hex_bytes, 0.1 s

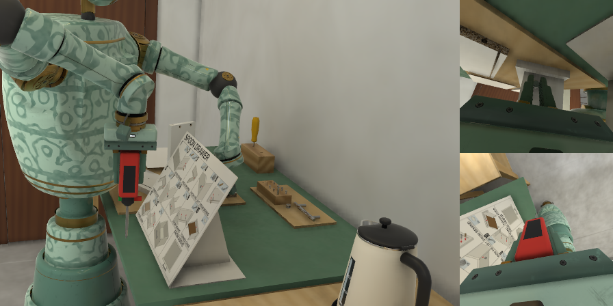R -201 393 1093, -4 100 6, -97 -2 -24, 42. L -79 584 1563, -51 71 49, -70 0 -72, 12. Base. Camera 644, 2 28 96, 100 -7 0

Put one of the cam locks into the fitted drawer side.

800800800800800800B5C7FF801808800800800FFF800800800
